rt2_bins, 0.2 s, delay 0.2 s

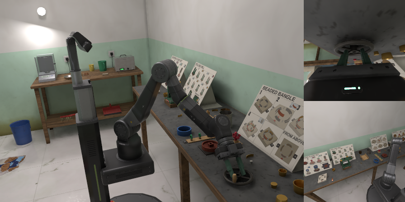R 402 -582 27, -3 -70 -71, 100 -4 0, 38. Base. Camera -163 -1406 688, 25 92 -32, 95 -29 -8

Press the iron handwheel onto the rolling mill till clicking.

0 128 128 128 128 128 128 254 128 128 128
